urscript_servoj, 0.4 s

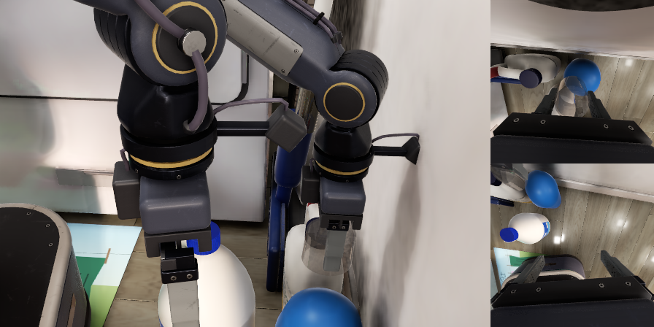R joints -15 34 -12 113 -22 37 23, 416 -181 453, 0 0 -100, 0 -100 0, 110. L joints -20 85 1 42 -23 62 19, 610 -43 335, 0 1 -100, -24 -97 -1, 58. Torso joints 93. Camera 421 -491 765, 14 83 -54, 99 -16 0
servoj([-0.2641, 0.5859, -0.2138, 1.9802, -0.3921, 0.6542, 0.4040]) # right
rq_move(0) # right
servoj([-0.3439, 1.4915, 0.0148, 0.7335, -0.3960, 1.0748, 0.3236]) # left
rq_move(120) # left
set_torso([0.093])

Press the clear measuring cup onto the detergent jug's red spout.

servoj([-0.2637, 0.5870, -0.2141, 1.9805, -0.3924, 0.6525, 0.4041]) # right
servoj([-0.1968, 1.3794, 0.0233, 0.8362, -0.4337, 1.0338, 0.2134]) # left
rq_move(128) # left
